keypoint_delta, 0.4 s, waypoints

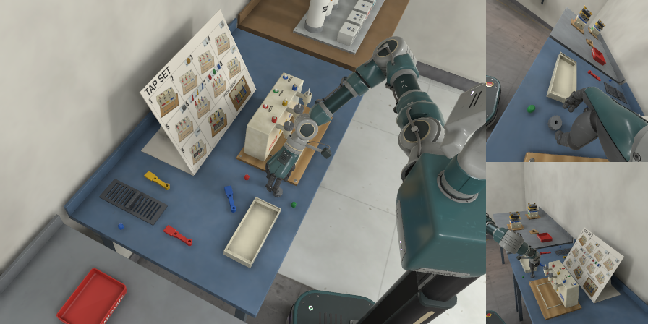R 205 1182 792, 0 100 0, -67 0 -74, 46, tips 15 16 124, 24 77 126, 6 78 125, -10 41 66, -21 39 60. Base. Camera 2042, 5 80 59, 100 -7 0

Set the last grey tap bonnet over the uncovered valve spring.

R499543498504499504498500497t500501500i500500500m500500500r500500499l500500500 B500500500
